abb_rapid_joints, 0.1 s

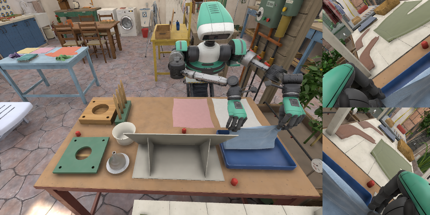R joints 106 10 -87 66 -131 70 -123, 716 17 142, 20 -8 -98, 98 6 19, 0, tips 14 35 124, 20 48 124, 4 51 124, -13 46 122, -28 49 109. L joints 85 41 -51 80 57 -67 23, 719 218 160, 17 -11 -98, -97 13 -19, 0, tips 12 -45 124, 22 -52 126, 3 -52 127, -13 -47 122, -27 -49 109. Torso joints 162. Base. Camera 1224 -306 696, -77 -4 -63, -2 100 -3
T_ROB_R: MoveAbsJ [106.3,10.2,-86.8,66.0,-131.2,69.9,-122.8], vmax, fine, tool0;
T_ROB_R: g_MoveTo 0.0;
T_ROB_R: Set_thumb [14.4,34.8,123.8];
T_ROB_R: Set_index [19.9,47.6,124.5];
T_ROB_R: Set_middle [3.8,51.2,124.2];
T_ROB_R: Set_ring [-12.5,46.5,122.0];
T_ROB_R: Set_little [-27.9,49.1,109.4];
T_ROB_L: MoveAbsJ [84.9,41.1,-51.0,79.6,56.6,-66.5,23.2], vmax, fine, tool0;
T_ROB_L: g_MoveTo 0.0;
T_ROB_L: Set_thumb [12.1,-44.7,123.8];
T_ROB_L: Set_index [22.0,-52.3,126.3];
T_ROB_L: Set_middle [2.9,-51.7,127.4];
T_ROB_L: Set_ring [-12.6,-46.6,121.9];
T_ROB_L: Set_little [-27.2,-49.0,109.4];
Set_torso [162.2];
Set_base [0.0,0.0,0.0];

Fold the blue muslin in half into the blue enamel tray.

T_ROB_R: MoveAbsJ [108.5,11.7,-85.8,69.2,-130.2,72.2,-122.4], vmax, fine, tool0;
T_ROB_R: Set_thumb [16.1,46.3,120.2];
T_ROB_R: Set_index [20.0,39.7,121.7];
T_ROB_R: Set_middle [3.9,50.7,123.6];
T_ROB_R: Set_ring [-12.5,46.4,122.0];
T_ROB_R: Set_little [-27.0,49.3,109.3];
T_ROB_L: MoveAbsJ [87.1,41.3,-50.1,80.9,56.9,-69.4,23.4], vmax, fine, tool0;
T_ROB_L: g_MoveTo 0.5;
T_ROB_L: Set_thumb [16.5,-59.2,118.5];
T_ROB_L: Set_index [19.8,-37.7,120.5];
T_ROB_L: Set_middle [4.9,-43.4,123.6];
T_ROB_L: Set_little [-27.0,-49.6,109.3];
Set_base [0.0,0.1,0.0];
